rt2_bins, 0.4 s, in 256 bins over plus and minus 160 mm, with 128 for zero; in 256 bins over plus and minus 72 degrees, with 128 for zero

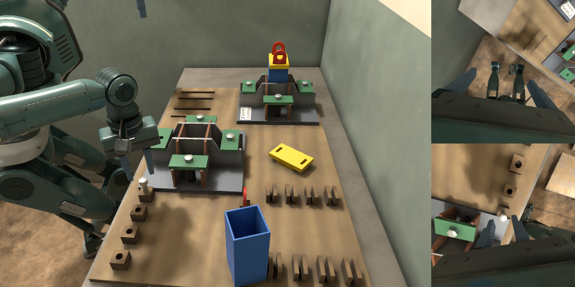R 233 -427 101, 1 0 -100, -100 -3 -1, 36. L 375 76 326, 0 0 -100, -11 -99 0, 110. Base. Camera 227 -968 549, 27 75 -60, 93 -37 -5

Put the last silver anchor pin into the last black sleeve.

0 129 128 112 128 128 128 172 128 128 128 128 128 128 0 128 128 128
